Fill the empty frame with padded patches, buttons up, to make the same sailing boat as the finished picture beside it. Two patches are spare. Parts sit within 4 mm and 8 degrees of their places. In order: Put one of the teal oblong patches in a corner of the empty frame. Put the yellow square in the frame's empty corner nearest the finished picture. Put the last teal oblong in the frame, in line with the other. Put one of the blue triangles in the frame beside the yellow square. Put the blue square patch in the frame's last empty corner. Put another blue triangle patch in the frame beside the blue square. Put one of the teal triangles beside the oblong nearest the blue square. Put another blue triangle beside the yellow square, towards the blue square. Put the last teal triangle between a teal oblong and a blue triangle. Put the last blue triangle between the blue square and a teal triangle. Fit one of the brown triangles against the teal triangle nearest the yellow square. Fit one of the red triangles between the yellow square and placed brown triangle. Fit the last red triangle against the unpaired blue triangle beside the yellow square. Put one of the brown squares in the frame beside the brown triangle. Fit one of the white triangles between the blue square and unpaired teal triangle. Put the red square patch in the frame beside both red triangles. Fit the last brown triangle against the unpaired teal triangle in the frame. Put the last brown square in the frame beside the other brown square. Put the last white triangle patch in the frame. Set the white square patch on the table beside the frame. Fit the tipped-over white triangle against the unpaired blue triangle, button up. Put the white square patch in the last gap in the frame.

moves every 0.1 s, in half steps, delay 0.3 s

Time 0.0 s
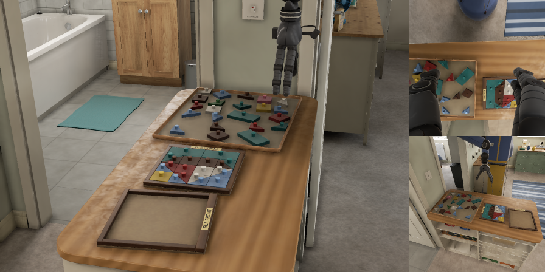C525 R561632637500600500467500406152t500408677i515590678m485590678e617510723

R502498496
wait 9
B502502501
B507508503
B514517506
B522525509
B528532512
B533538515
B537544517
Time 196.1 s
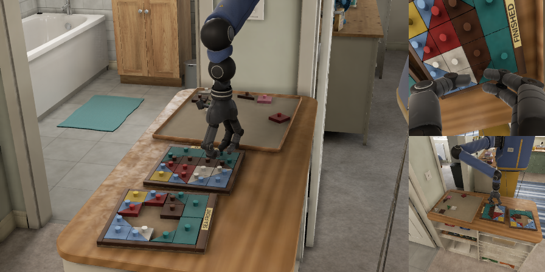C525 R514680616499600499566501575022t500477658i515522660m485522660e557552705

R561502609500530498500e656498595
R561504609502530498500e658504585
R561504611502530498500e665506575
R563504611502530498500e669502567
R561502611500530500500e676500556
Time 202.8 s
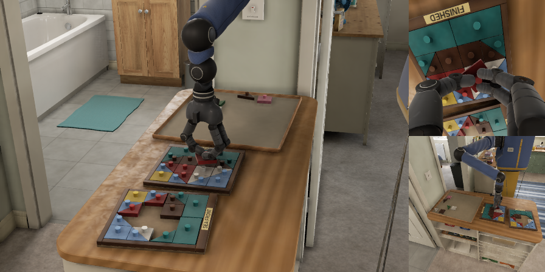C525 R494678599500600500584500445002t500485658i515509660m485510660e538555685

R425504391500518502500e457510422
R425506393500518502500e461500420
R430506399500516502500e464474416
R438508411500514502500e471476427
R451510432500510502500e484494453
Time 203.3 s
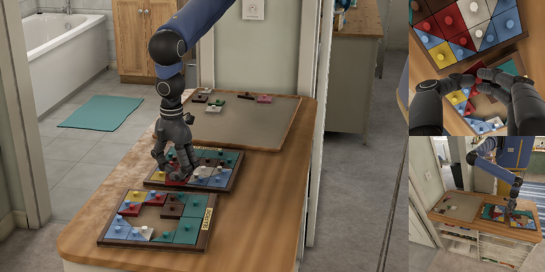C525 R474679569500600501573500432002t500485658i515509660m485510660e520559654

R468516453500508500500
R477512475
R489516487
R496514494498500502500
hold
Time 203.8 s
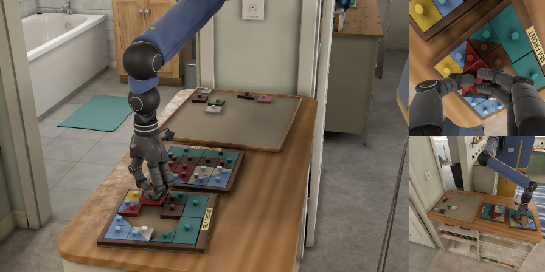C525 R462681553501600501566500425002t500485658i515509660m485510660e514557634

hold
hold
hold
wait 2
R498506502
R498508502
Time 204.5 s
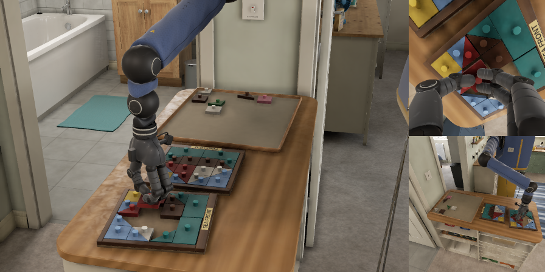C525 R462682552500600500566500425002t500485658i515509660m485510660e514559634

hold
hold
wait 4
R498512498500502500500
R498520496
R498526496
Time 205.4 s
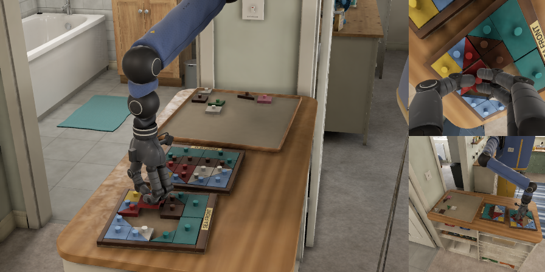C525 R462682552500600500566500425002t500485658i515509660m485510660e514559635

R498528498
R498526498500502500500
R496520498
R496514500
R496510500
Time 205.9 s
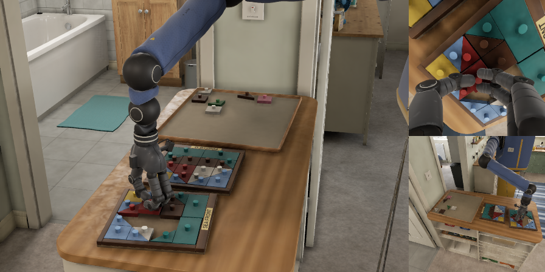C525 R463688552500600500565500424002t500485658i515509660m485510660e514563634

R496508500
hold
R496506498
hold
hold
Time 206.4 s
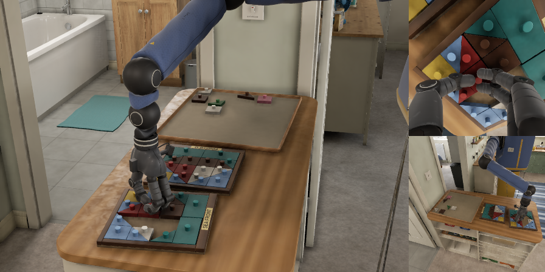C525 R462690552500600500565500424002t500485658i515509660m485510660e514564634

hold
R498508498i500500499
R498510498t500498500i500505500m500504500
Rt500493501i500510500m500510500
Rt500492502i500512501m500511501
R498500500t500492502i500511501m500510501
R498488500t500493502i500508501m500508501
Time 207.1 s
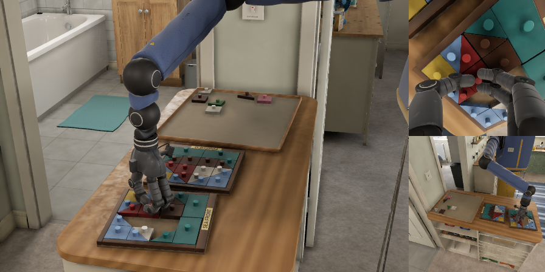C525 R462690552499600500565500424007t500484658i515513659m485513659e514564634

R498476502t500496500i500503500m500503500
R500468506502498498500t500500499i500499500m500499500
R505470520502496498500m500498500e512466549
R514476541500494500500t500502500e517468571
R523484571500492500500e532470601
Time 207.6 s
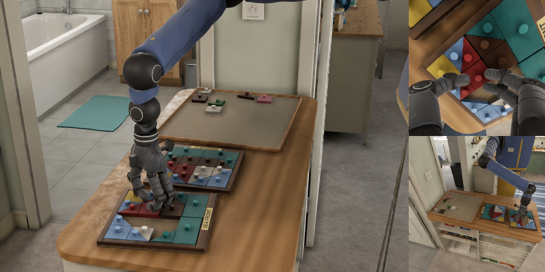C525 R463685553500600500565501424025t500475659i515523660m485523660e514561635

R532492593500488498500
R537498610500486498500
R541504618500486498500
R541504620500486498500e568480635
R543504620500484498500e570480629
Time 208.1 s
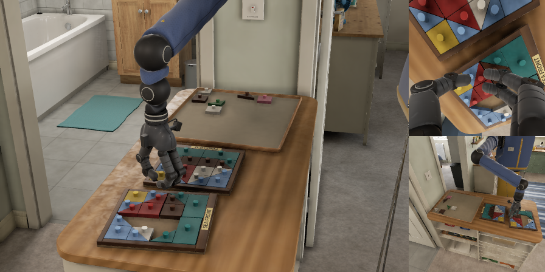C525 R469680571499600500571501430022t500477659i515522660m485521660e518555650

R543502618500484498500e579480626
R541500620500486500500
R543506620502484498500
R543504620502484498500
R543504620500486498500e603486611
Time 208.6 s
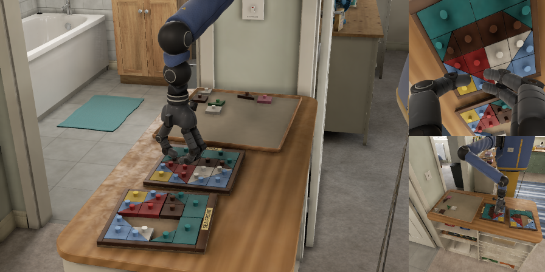C525 R483680608499600500581501442022t500477659i515522660m485521660e538550685

R543504620500486500500e606484601
R541502620502484500500e610488597
R543504618502484498500e612494591
R541502620500486498500e618494587
R541504620500486500500e617496577
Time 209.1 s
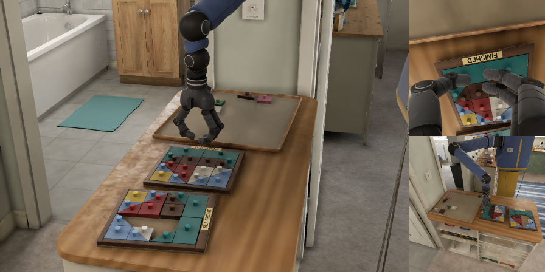C525 R496680641499600500589501455022t500477659i515522660m485521660e560546708

R543502620502484500500
R543502620502484500500
R543504620502484498500
R541502620502486498500e616502553
R541502620502486500500e608502543
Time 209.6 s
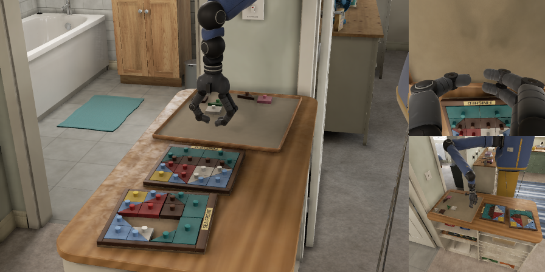C525 R508680675499600500595501469022t500477659i515522660m485521660e586544725

R543504618502484500500e612510541
R541502618500484500500e612528537
R543502620500486500500
R543502622502486500500
R541502620502484500500
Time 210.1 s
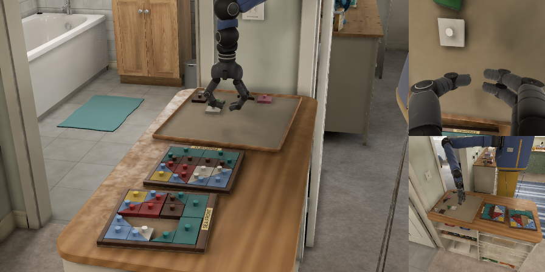C525 R519680705499600500598501482022t500477659i515522660m485521660e606544733

R541502618502484498500
R541504616502486498500e560506511
R537506608502488500500e550502508
R532506593502488500500
R525508571502490500500
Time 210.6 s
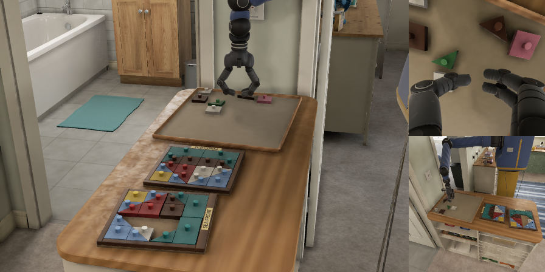C525 R533680742500600499600500497022t500477659i515522660m485521660e630548739

R516510551502494500500
R509510528
R502510510502498500500
R498508500
R498506498
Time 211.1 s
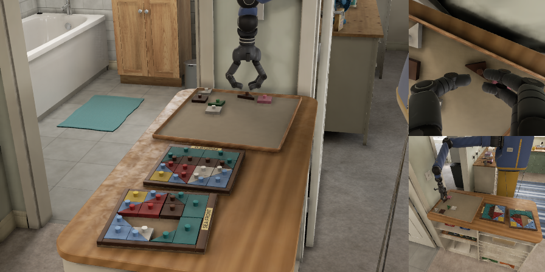C525 R540682760499600499600501505022t500477659i515522660m485521660e636549739

R498504496
hold
hold
hold
hold
hold
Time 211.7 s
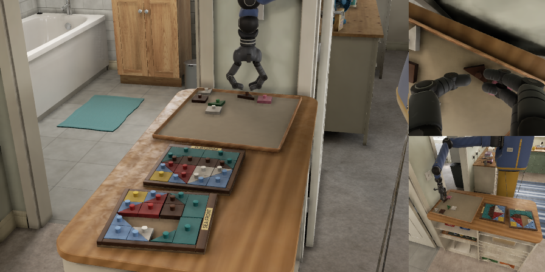C525 R540683761499600500600501506022t500477659i515522660m485521660e636549739

R498502496
R498502494
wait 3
R496508496t500504500i500495500m500495500
R498518496
R498526496t500504500i500495500m500495500
R498530496t500504500i500495500m500495500
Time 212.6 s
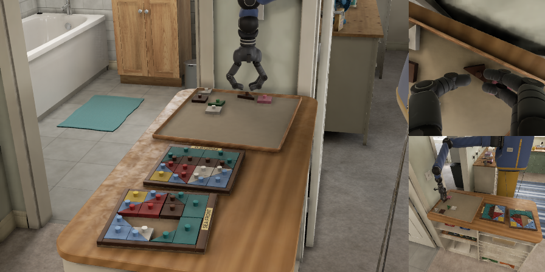C525 R540683760499600500600501506021t500477659i515521660m485521660e635549739

R496526498i500495500m500495500
R498518498t500504500i500495500m500495500
R498508496t500504500i500495500m500495500
Rt500504500i500495500m500495500
Rt500499500i500500501m500498500
